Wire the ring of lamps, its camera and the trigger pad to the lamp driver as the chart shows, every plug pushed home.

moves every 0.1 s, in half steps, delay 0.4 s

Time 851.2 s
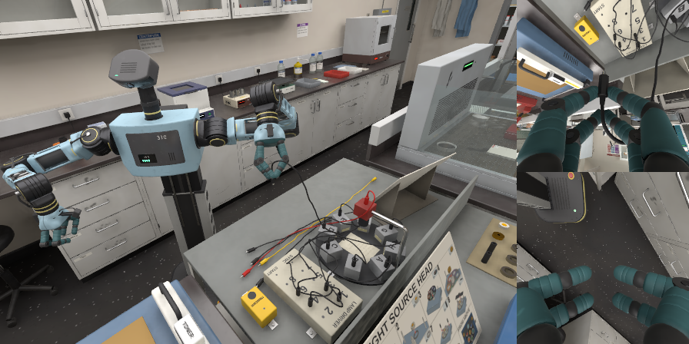C531 R331651407500600500505500400022t518481609i519519609m481519609r481481609e276609457 L506589398505578437600500508006t518511629i519489630m481497633r481506632e524592491

L525500519500496500500 B502494493
L522500516 B502495494
L517500513500498500500 B501496496
L513498513500498500500 B501498497
L508498510 B501499498
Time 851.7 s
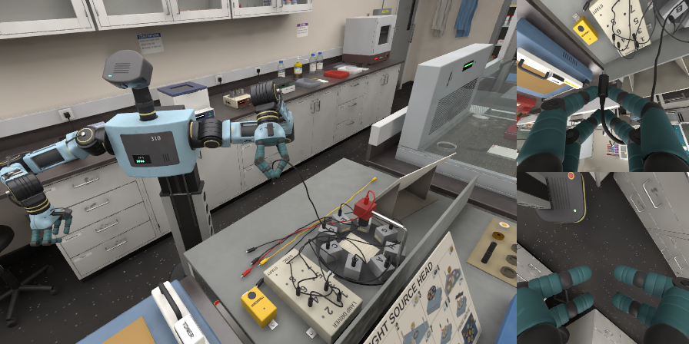C531 R324651408500600500502500400022t518481609i519519609m481519609r481481609e270609460 L507589398506578437600500509006t518511629i519489630m481497633r481506632e519597488

L506498506
L503500503
hold
hold
L521522489500496500500
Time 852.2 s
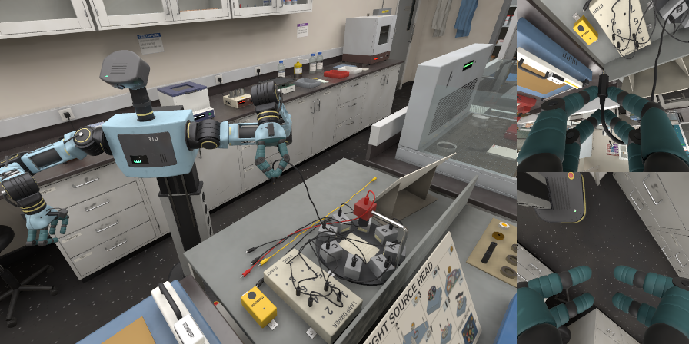C531 R321651408500600500500500400022t518481609i519519609m481519609r481481609e267609461 L507589398506577437600500509006t518511629i519489630m481497633r481506632e517599487

L546546474500494500500
L564562464500492500500
L567566462499492498500
L567566462499492498500
L564566464499492498500
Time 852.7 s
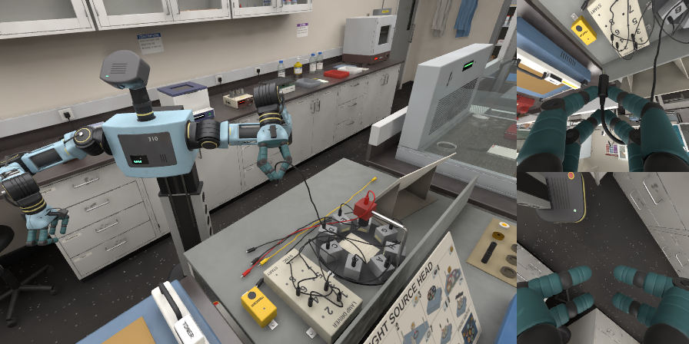C531 R321651408500600500501500400022t518481609i519519609m481519609r481481609e267609461 L509591397506578437599500510006t518511629i519489630m481497633r481506632e517599487

L559566463497492499500
L554566461497490499500
L547564459499490498500
L542562456499492498500
L538562456499492498500
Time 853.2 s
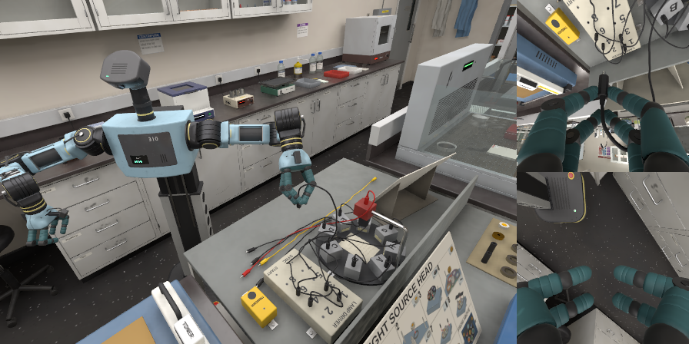C531 R321651408500600500501500400022t518481609i519519609m481519609r481481609e267609461 L525606388510578438599500516006t518511629i519489630m481497633r481506632e517601489

L535562454497492499500
L531560454497492499500
L527558455497494499500
L518552454499494498500
L507548453
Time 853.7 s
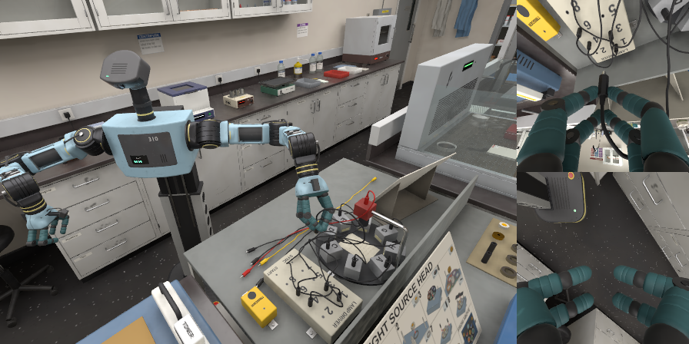C531 R321651408500600500501500400022t518481609i519519609m481519609r481481609e267609461 L536621378514578439597500522006t518511629i519489630m481497633r481506632e517598485

L494542451
L485538450
L481536449
L476534449
L476534449498500501500
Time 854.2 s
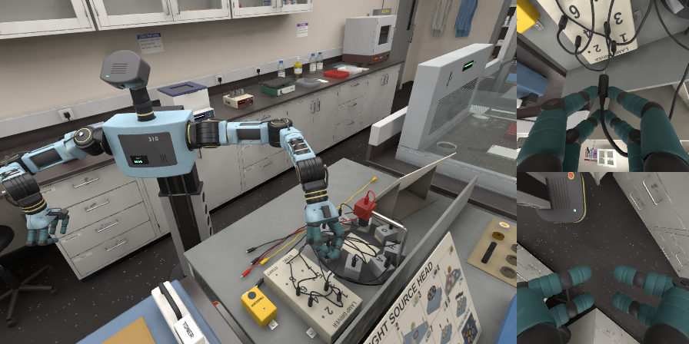C531 R321651408500600500501500400022t518481609i519519609m481519609r481481609e267609461 L541635365517578440596500526006t518511629i519489630m481497633r481506632e516593474

L475532451
L483522468
hold
hold
hold
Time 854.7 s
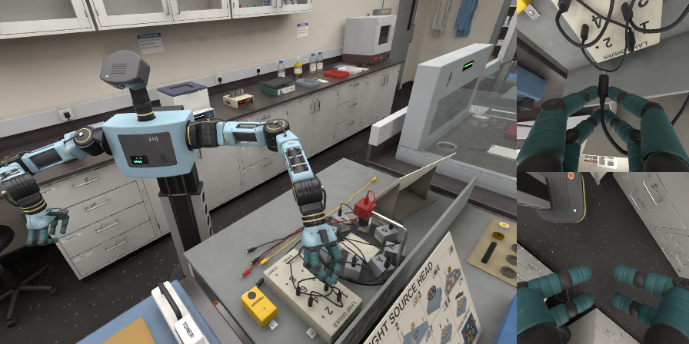C531 R321651408500600500501500400022t518481609i519519609m481519609r481481609e267609461 L537643355517578439596500527006t518511629i519489630m481497633r481506632e513590464

hold
hold
L496498499
hold
hold
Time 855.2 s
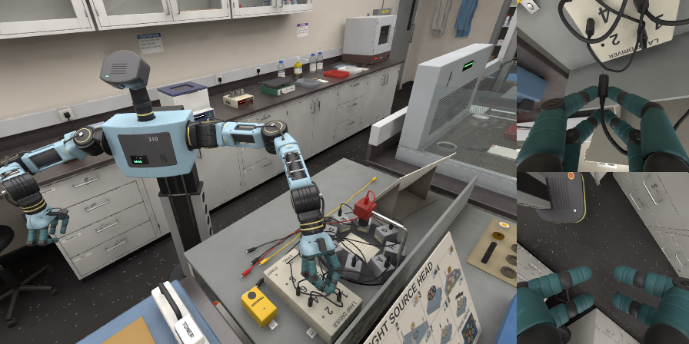C531 R321651408500600500501500400022t518481609i519519609m481519609r481481609e267609461 L535645352517578439596500527006t518511629i519489630m481497633r481506632e511590460

L497496503
hold
hold
hold
L495510491499500503500
L493520479497500505500
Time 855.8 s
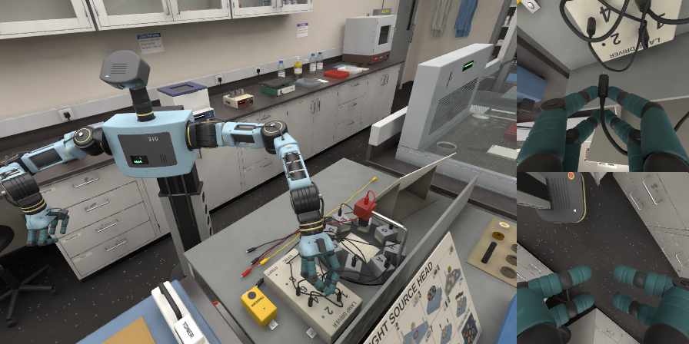C531 R321651408500600500501500400022t518481609i519519609m481519609r481481609e267609461 L535645351517578439596500527006t518511629i519489630m481497633r481506632e511590459

L491528473496500506500
L492532477496500506500
L495534485
L497536491499500503500
L499538498
L501538502
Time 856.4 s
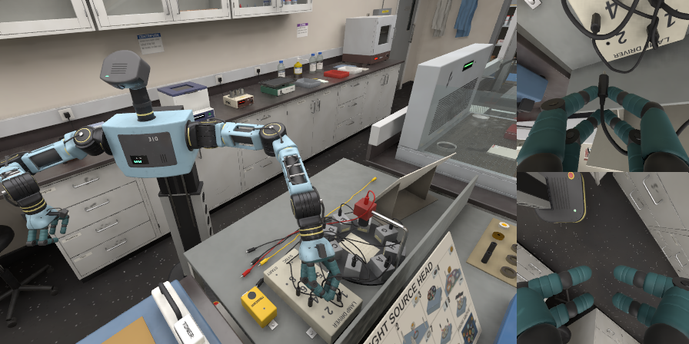C531 R321651408500600500501500400022t518481609i519519609m481519609r481481609e267609461 L534648348515577438596503526006t518511629i519489630m481497633r481506632e509591456

L505532509
L506524513
L511518520
L511514520
L508508516
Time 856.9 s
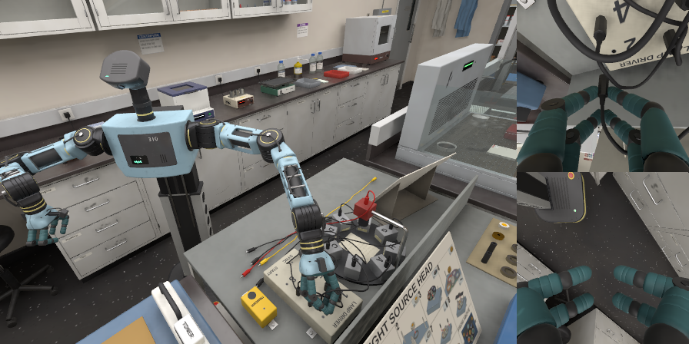C531 R321651408500600500501500400022t518481609i519519609m481519609r481481609e267609461 L534657345513577437596505526006t518511629i519489630m481497633r481506632e507595452

hold
hold
hold
L498502501
L498506501499500498500
